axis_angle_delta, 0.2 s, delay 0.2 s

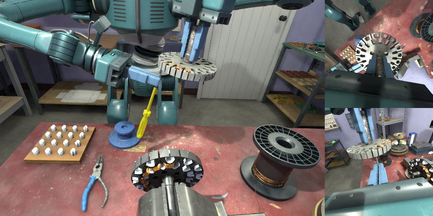R 447 68 259, 10 96 -27, 99 -8 6, 3. L 434 145 320, -1 -13 -99, 73 67 -10, 17. Base. Camera 844 77 432, -85 3 -53, 0 100 4

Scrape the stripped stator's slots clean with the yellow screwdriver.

right position: 0.8 0.5 0.1; rotation: 0.33 0.93 -0.16 11.7; gripper: 0.0
left position: 0.0 -0.1 0.5; rotation: -0.06 0.07 1.00 4.1; gripper: 0.0
base: 0.0 0.0 0.0
